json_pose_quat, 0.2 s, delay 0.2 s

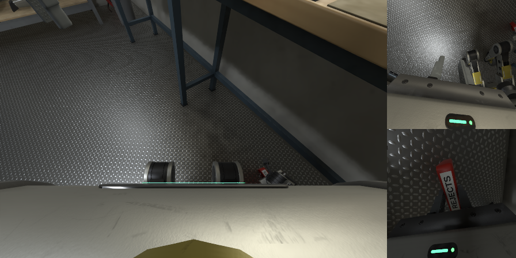R 197 -410 133, 17 -35 -92, 40 -83 39, 29. L 378 240 775, 0 1 -100, -50 -87 -1, 34. Base. Head 0 62. Camera 104 0 877, 47 0 -88, 0 -100 0
{"right": {"position": [0.197, -0.410, 0.133], "rotation": [0.196, 0.955, 0.221, 0.044], "gripper": 0.029}, "left": {"position": [0.378, 0.240, 0.775], "rotation": [0.004, -0.966, 0.259, 0.001], "gripper": 0.034}, "base": [0.000, 0.000, 0.000], "head": [0.000, 1.082]}

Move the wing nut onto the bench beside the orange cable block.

{"right": {"position": [0.184, -0.395, 0.137], "rotation": [0.143, 0.967, 0.210, 0.034], "gripper": 0.000}}
